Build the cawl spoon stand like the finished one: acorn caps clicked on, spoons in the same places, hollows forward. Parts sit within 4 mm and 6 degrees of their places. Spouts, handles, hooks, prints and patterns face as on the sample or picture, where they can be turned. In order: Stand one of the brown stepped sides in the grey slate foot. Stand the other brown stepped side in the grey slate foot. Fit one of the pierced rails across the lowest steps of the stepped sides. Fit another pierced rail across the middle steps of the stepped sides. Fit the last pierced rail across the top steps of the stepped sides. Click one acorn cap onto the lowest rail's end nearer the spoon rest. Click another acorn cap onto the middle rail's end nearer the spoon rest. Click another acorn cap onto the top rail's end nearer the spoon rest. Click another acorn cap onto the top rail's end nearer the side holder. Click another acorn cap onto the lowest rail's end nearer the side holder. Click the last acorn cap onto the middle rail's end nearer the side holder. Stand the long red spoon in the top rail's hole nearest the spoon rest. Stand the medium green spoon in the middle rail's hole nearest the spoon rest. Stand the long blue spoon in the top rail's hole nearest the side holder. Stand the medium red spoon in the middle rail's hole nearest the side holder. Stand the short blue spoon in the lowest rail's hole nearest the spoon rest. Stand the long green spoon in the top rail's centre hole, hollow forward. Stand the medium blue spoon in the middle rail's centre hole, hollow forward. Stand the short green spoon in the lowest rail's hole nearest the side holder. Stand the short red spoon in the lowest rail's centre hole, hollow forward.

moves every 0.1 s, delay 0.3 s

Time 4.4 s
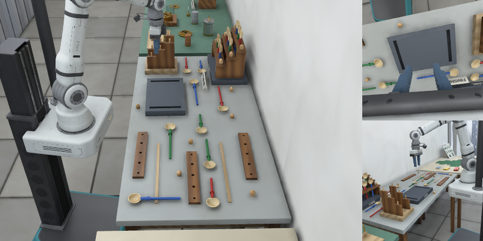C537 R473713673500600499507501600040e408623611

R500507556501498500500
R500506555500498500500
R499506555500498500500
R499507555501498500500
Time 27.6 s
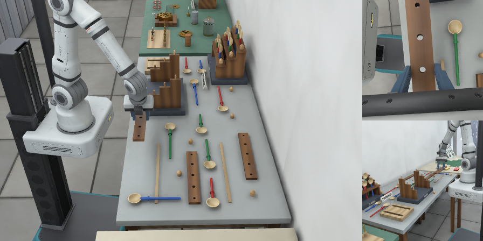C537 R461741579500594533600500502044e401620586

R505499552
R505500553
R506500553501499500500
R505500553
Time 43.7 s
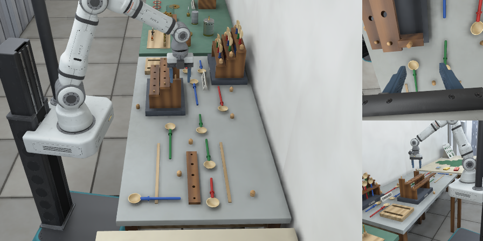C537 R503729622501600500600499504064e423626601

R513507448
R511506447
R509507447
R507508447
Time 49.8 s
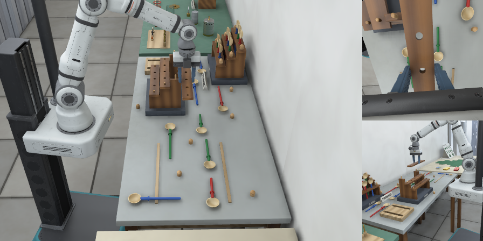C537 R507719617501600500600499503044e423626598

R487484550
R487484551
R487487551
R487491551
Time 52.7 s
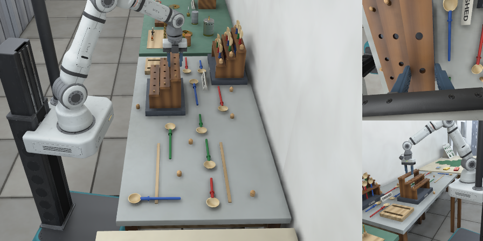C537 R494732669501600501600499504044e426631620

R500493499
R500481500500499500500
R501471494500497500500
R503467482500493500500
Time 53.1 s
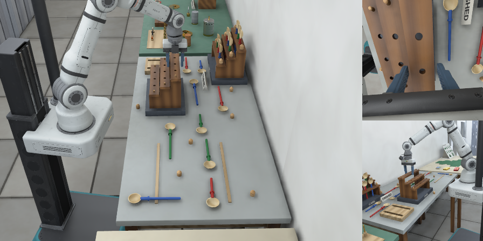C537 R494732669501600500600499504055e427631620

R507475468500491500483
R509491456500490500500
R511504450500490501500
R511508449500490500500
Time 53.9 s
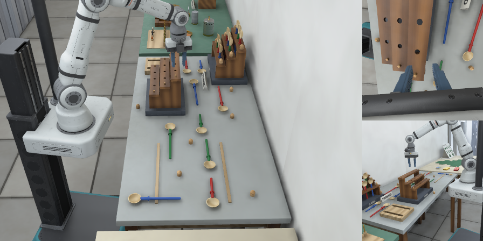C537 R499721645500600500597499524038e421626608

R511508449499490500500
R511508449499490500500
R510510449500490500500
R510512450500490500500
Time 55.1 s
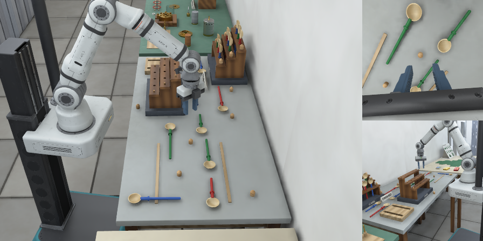C537 R512742584501600501576499565038e435631589

R499521499
R499509500
hold
hold
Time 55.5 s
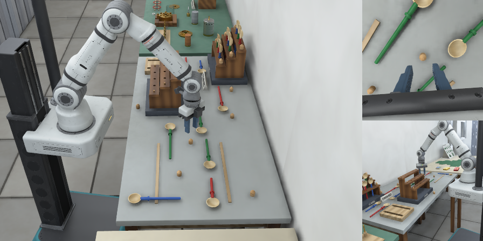C537 R513761580501600500568500573038e445638586

hold
hold
R500509500
R500520500
R500527500
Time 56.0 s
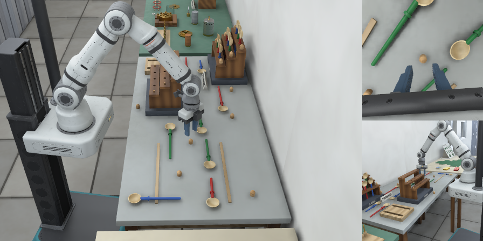C537 R513763580501600500568499573038e447638586

R500528501
R500523501
R500517500
R500509499
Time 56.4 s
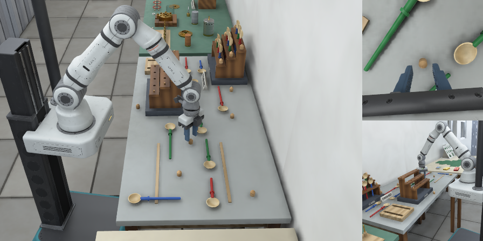C537 R513773580501600500568499573038e453643586

hold
hold
R500499500500500500462
hold
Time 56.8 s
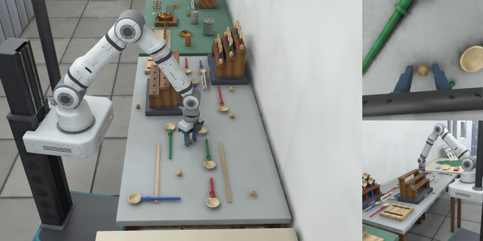C537 R513778580501600500568499573038e456646585

hold
hold
hold
hold
R500498501
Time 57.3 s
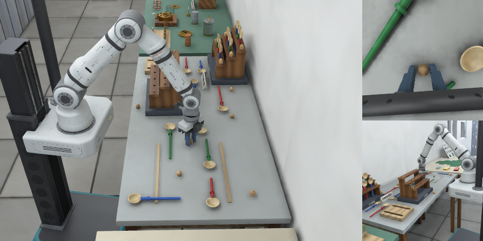C537 R513778580501600500568499573023e455646585

R500489501500499500500
R499477501
R496464504500497500500
R492456510500495500500
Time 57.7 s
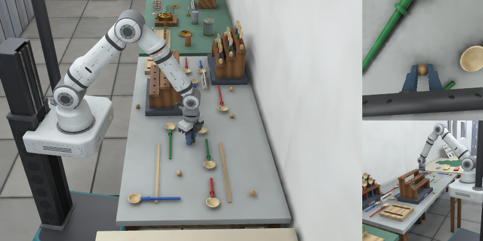C537 R513777580501600500568499573018e454645586

R485457520500495501500
R479464528500495501500
R475472534500494500500
R472477537500494500500
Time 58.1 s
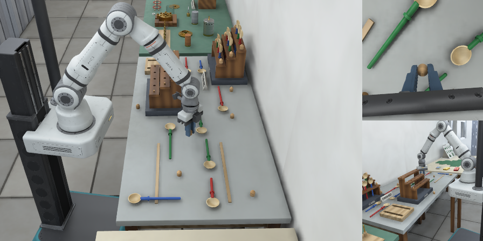C537 R511764583501600500565499576018e446638587

R471479538500495501500
R471479538500495501500
R472479538501494500500
R472479538501494500500
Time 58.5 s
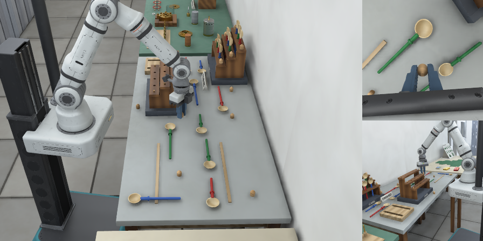C537 R501751596501600500558499581018e432629594

R472479539501495501500
R472480539500495501500
R472480538500494500500
R471483538501494500500
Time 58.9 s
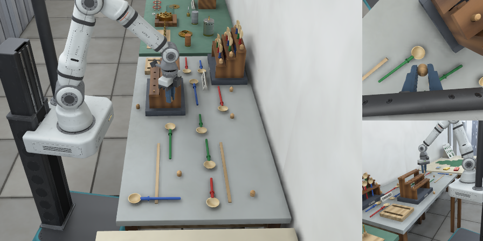C537 R489742613501600500551499586018e418624598

R474497535501495501500
R479514530500495501500
R488524518500496501500
R495524507501498500500
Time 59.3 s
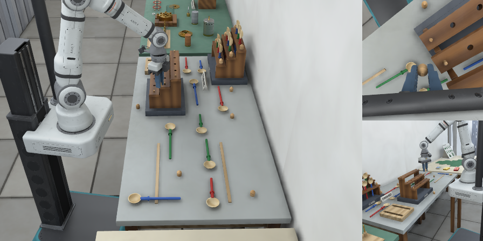C537 R477733630501600500544499590018e406621600

R499514500
hold
hold
hold
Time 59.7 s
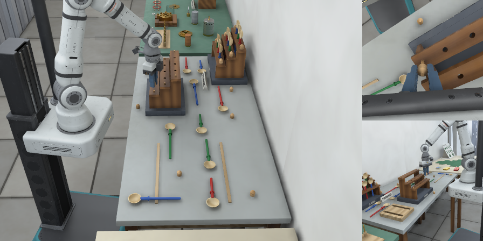C537 R471741638501600500539500592018e408622603

hold
hold
R501506500
R501511500
R501512501
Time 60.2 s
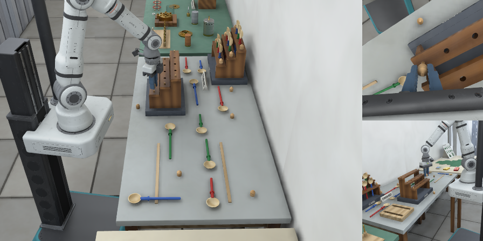C537 R471742638501600501539499592018e409622604

R500510500
R500509500
R500509499
R500508500
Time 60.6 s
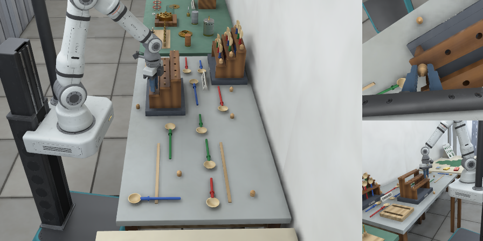C537 R471747638501600501539499592018e412623605

R500506500
R500506500
R500504500
R500499500
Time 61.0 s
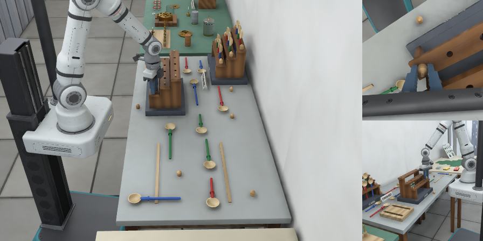C537 R471749638501600501539499592018e414624606

R500494500
R499493500
R499495500500500500500
hold
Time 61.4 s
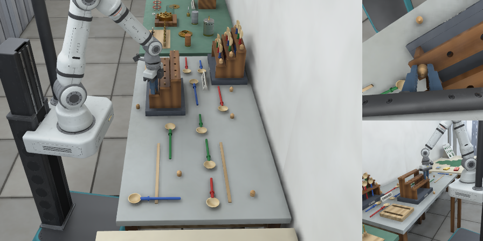C537 R471749638500600500539499592018e413624606

hold
R500501499
R500504499
hold
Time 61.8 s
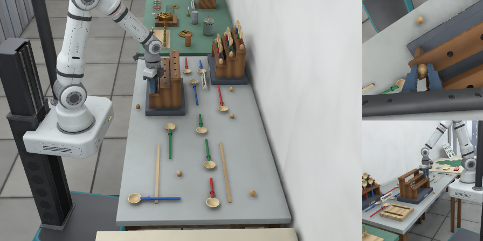C537 R471748638500600500539500592018e413623606

R499501500500500500511
hold
R500499500
hold
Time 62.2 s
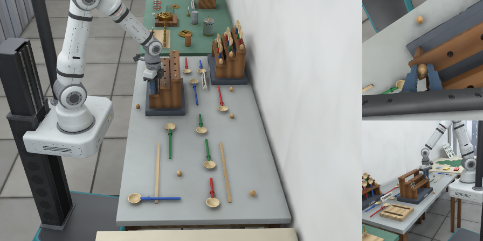C537 R471749638501600501539499592018e414624606

R500498500
R500490500
R498480501500499500500
R490473504500494500500
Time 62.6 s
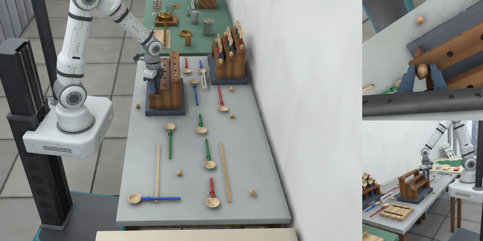C537 R471749638500600500539499592029e414624606

R481474508500489500500
R470488512500487500500
R463506516500486500509
R464523515500485500500
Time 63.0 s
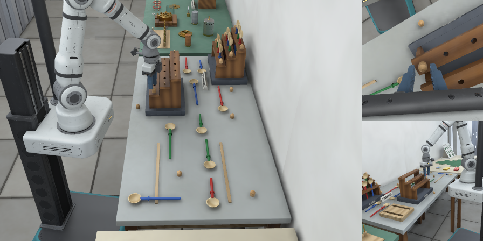C537 R467739640501600501531499595029e405621602

R471533512500486500500
R481540508500486501500
R489542505501487501500
R495536502501491500500
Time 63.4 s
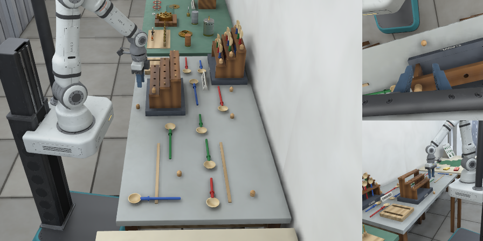C537 R454745645501600500513500599038e401621602

R498526500500495500500
R499513500
R500504500
hold
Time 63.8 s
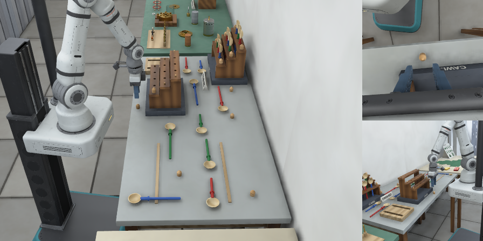C537 R449762647500600500496500600038e412625614

hold
R500510500
R500521500
R500527500
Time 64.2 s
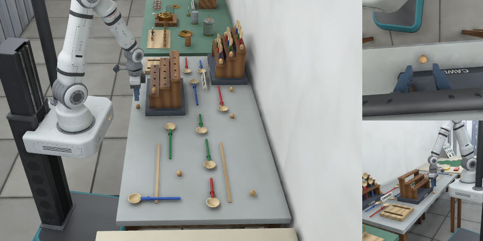C537 R449763647500600500496500600038e413625614

R500527500
R500523499
R500517500
R500509500
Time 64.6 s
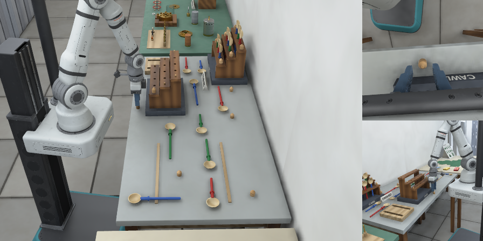C537 R449772647500600500496500600038e419628620

hold
hold
R500499500500500500462
hold
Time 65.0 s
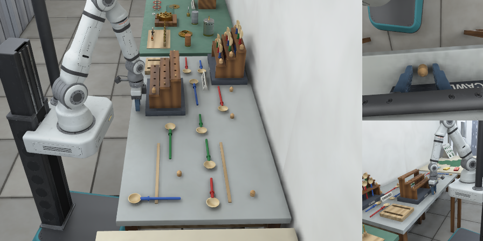C537 R449778647500600500496500600038e425632625

R500500500
hold
hold
hold
R500498500
